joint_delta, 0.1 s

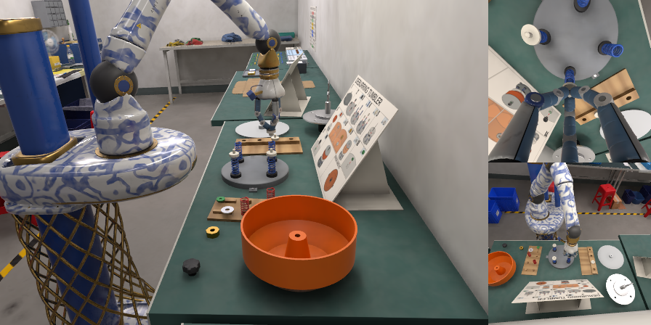R joints -47 31 -20 108 15 43 -95, 439 231 146, 1 0 -100, -41 91 0, 3, tips 0 -10 147, 8 5 147, -8 5 146. Torso joints 580. Base. Camera 454 -873 506, -9 91 -40, 100 7 -6

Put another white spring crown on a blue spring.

R502505502500502494499497t500507497i491495495m507495496 B500500500
